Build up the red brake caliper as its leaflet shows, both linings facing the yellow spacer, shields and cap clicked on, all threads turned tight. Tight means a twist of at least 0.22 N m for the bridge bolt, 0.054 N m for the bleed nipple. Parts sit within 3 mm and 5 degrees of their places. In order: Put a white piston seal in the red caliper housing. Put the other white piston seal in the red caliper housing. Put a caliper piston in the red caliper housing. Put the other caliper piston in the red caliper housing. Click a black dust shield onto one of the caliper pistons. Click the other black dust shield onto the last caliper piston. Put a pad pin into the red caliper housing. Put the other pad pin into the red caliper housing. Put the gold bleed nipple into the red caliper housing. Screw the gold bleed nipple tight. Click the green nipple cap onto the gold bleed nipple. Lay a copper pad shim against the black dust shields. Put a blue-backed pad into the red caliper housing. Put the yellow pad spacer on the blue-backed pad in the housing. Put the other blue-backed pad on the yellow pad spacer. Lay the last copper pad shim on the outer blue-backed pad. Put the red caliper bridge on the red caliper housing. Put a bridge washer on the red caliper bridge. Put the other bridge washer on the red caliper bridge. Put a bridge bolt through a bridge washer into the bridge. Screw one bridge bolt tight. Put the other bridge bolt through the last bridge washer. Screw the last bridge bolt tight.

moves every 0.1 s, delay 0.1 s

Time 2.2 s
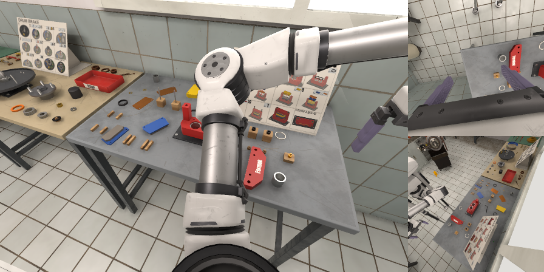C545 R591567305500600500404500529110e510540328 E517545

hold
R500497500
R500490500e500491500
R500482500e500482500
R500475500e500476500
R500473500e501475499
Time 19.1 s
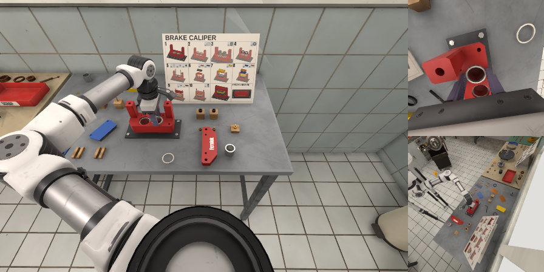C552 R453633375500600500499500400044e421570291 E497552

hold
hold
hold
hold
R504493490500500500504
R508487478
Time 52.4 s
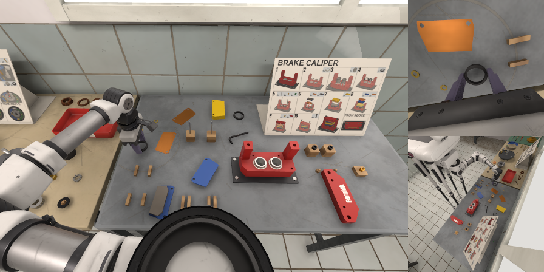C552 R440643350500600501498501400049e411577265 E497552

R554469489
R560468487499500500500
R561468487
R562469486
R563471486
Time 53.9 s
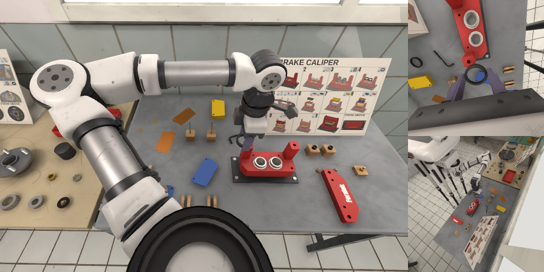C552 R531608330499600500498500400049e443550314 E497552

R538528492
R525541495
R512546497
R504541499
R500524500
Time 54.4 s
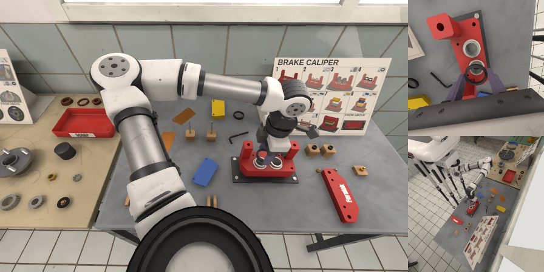C552 R549624326500600500498500400049e460553326 E497552

R499509500
hold
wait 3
R500501500
R499503500
R499505500
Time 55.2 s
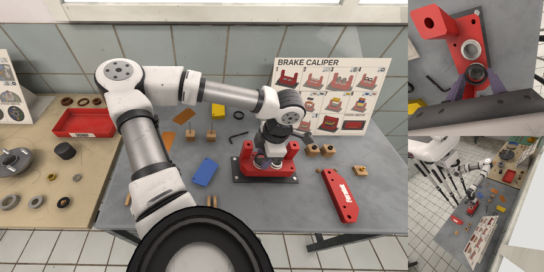C552 R549628326500600500498500400049e460556327 E497552

R499506500501500499500
R500506499
R500505499
R500505500
R500506501
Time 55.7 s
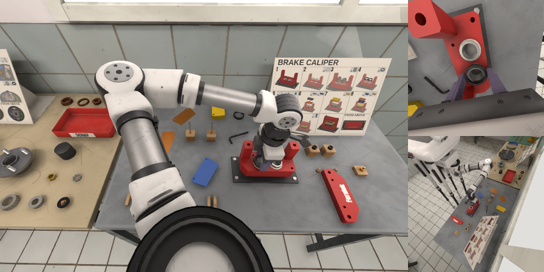C552 R548631326501600501498501400049e459557327 E497552

R500506500
R500506500
R500507500
R500509500
R500511500
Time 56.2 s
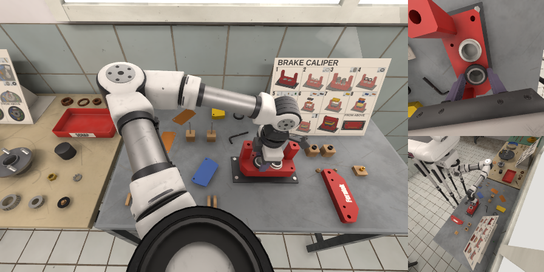C552 R548633327501600501498501400049e460558328 E497552

R500511500
R500510500
R500508500
R500505500
R500503500
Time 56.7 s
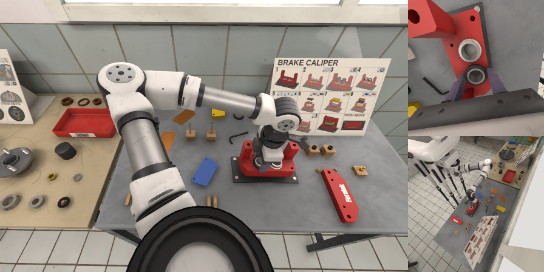C552 R548633326501600502499502400049e460558328 E497552

R500501500
R500498500
R500497500
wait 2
R500498500
R500499500499500500511
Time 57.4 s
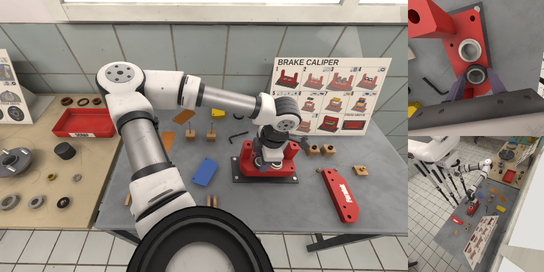C552 R548633326501600502499502400049e459558327 E497552

hold
hold
hold
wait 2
R500500500
R500493500
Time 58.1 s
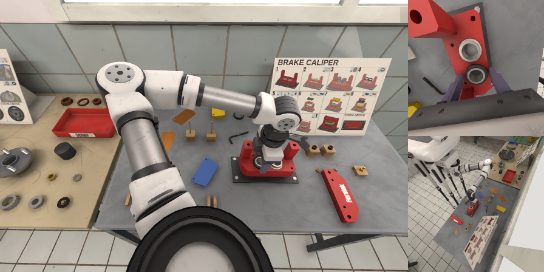C552 R548632326501600501499501400060e459558327 E497552

R501485501
R501479505500501500500
R502479513500502500500
R505488531500505500500
R508498548500508501500
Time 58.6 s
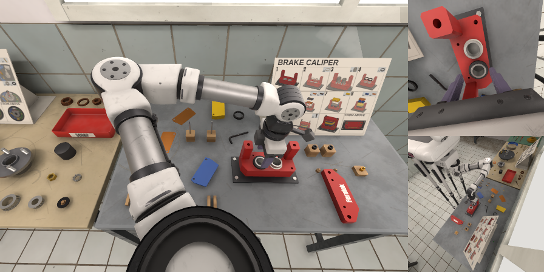C552 R549625328501600501497501400060e459555326 E497552

R509507559500512501500
R507511564500514500500
R502513566500516500500
R497513566501517500500
R491513564501517500500
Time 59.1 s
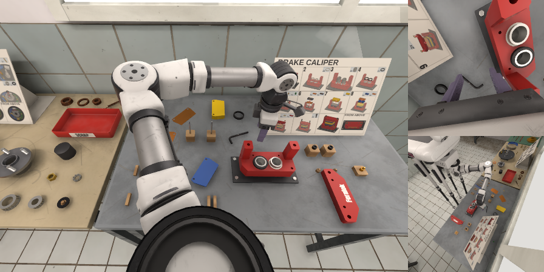C552 R552627357500600500477500403060e466560331 E497552

R485513563501516500500
R479514563501514501500
R477515560501512501500
R481518548501508500500
R487519533501505500500
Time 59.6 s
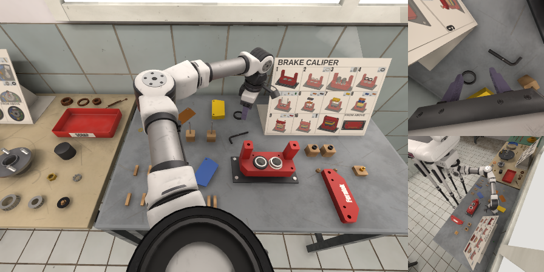C552 R544634389500600499453499412060e474567334 E497552

R493513517
hold
hold
hold
R500511500
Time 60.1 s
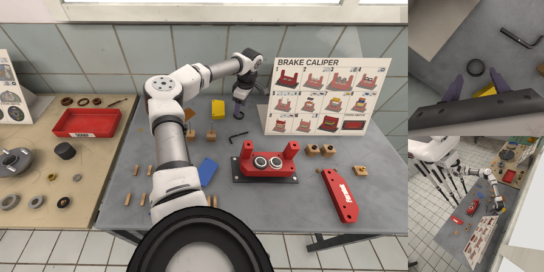C552 R541639397500600500449500414060e477571335 E497552

R500521500
R500524500
R501518501
R500511500
hold
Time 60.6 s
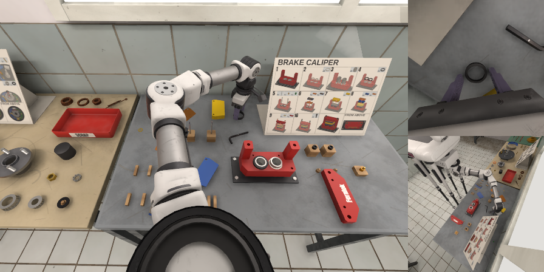C552 R541646398500600500449500414060e477575335 E497552

hold
R501500500500500500476
hold
hold
hold
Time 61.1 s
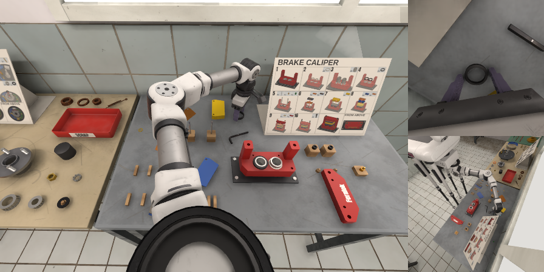C552 R541648398500600500449500414060e477575336 E497552

hold
hold
hold
hold
R500494500
R500488498
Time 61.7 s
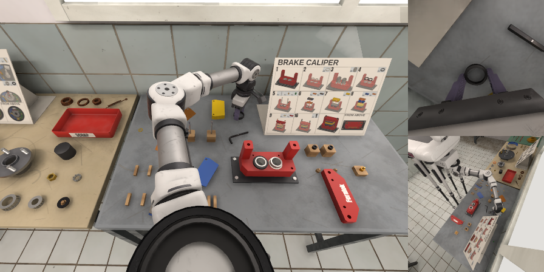C552 R541648398500600500449500414049e477575336 E497552

R502481490500499500500
R506478479500496500500
R511473464500493500500
R514471451500490500500e481484493
R516470444500487500500e481484492
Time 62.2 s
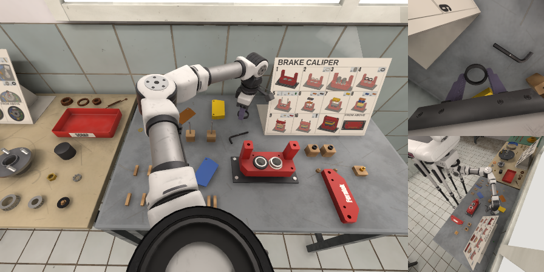C552 R544637387500600501455501411049e473569334 E497552

R516473442499486499500e486482493
R517477440499485499500
R517482439499484500500
R518488438499484500500
R519493437499485500500
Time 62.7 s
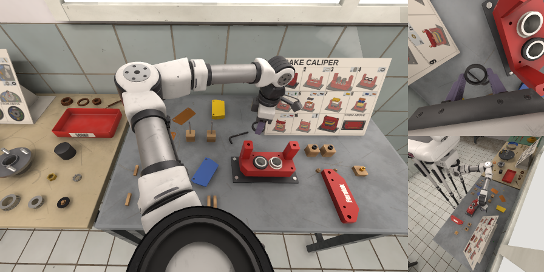C552 R552626357500600501479501402049e466560331 E497552

R519498437499487500500
R518503439499489500500
R514509451499493500500
R509512466499496500500
R505510482
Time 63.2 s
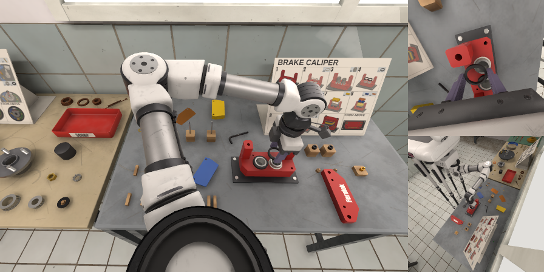C552 R560627329499600501497501400049e471556332 E497552

hold
hold
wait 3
R500502500
R500504500
R500506500
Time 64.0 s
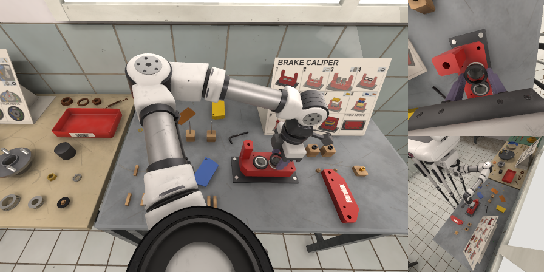C552 R561629326500600501498501400049e473557332 E497552

R500506500
R500506500
R500505500
R500505500
R501506500
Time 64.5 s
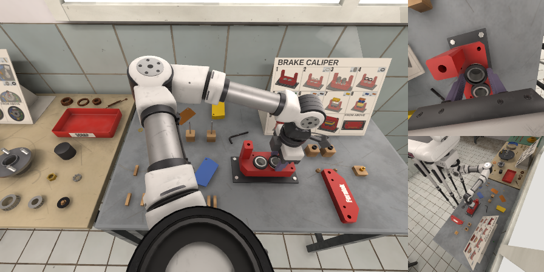C552 R561632326500600501498501400049e473558333 E497552

R501506500
R500506500
R500508500
R500510500
R500511500
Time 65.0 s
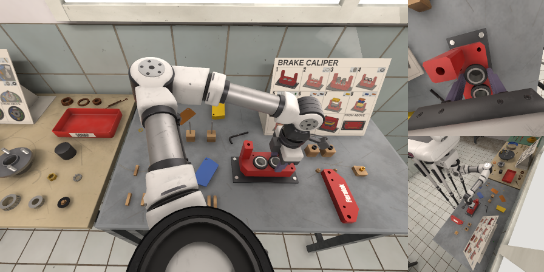C552 R561633326500600501498501400049e473559333 E497552

R500510500499500500500
R500508500
R500506500
R500503500
R500501500
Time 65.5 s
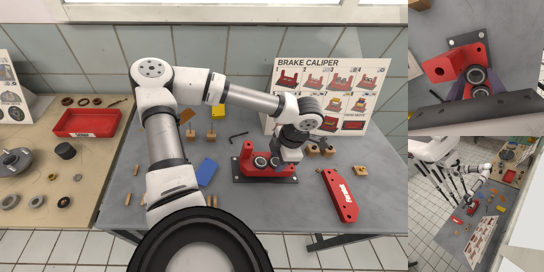C552 R561633326500600500499500400049e473559333 E497552

R500499500
R500497500
R500496500
hold
hold
R500497500
R500498500500500500511
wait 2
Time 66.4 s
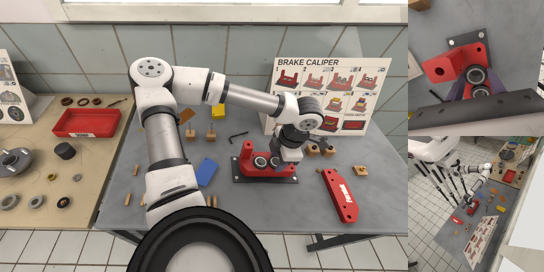C552 R561633326500600500499500400049e473559333 E497552

hold
R500499500
R500493500
R499483501500500500466
R494473504
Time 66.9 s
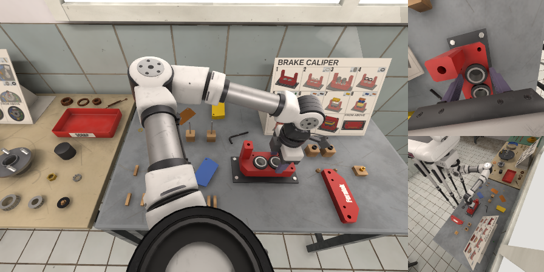C552 R561631326500600500499500400060e473558333 E497552

R485468510
R471466521e469489485
R458467531e459491479
R449471537e455494475
R445476539e457498474
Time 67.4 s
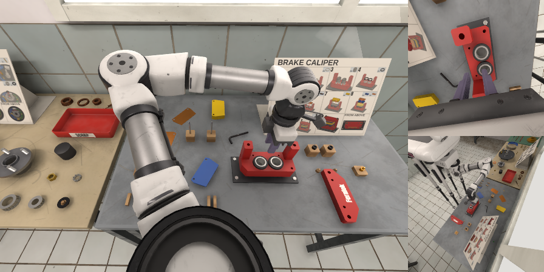C552 R551616334500600500498500400026e461552327 E497552

R444484540
R443492541
R443501541
R445508539
R455515532
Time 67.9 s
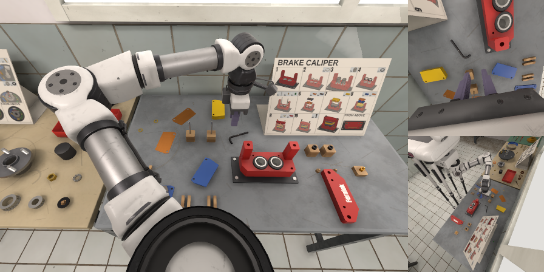C552 R522609354500600500498500400026e441554314 E497552

R468518523
R484513512
hold
hold
hold
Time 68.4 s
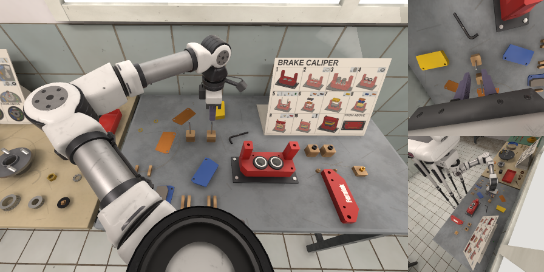C552 R508615364500600500498500400026e436558310 E497552

R500512500
R499524500
R499529500
R500525500
R500522500
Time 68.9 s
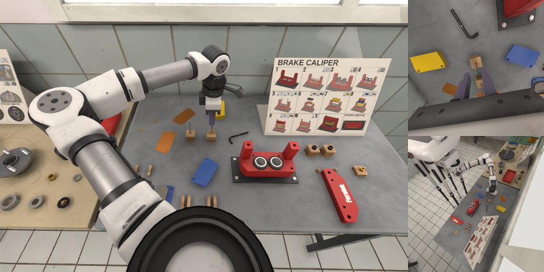C552 R508622364500600500499500400026e436562310 E497552

R500519500
R500512500
hold
hold
R500500500500500500474
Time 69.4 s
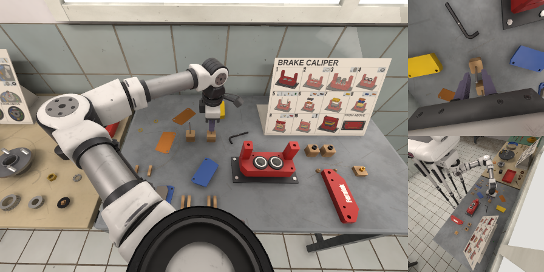C552 R508630364500600500499500400026e435565311 E497552

R500500500
hold
hold
hold
hold
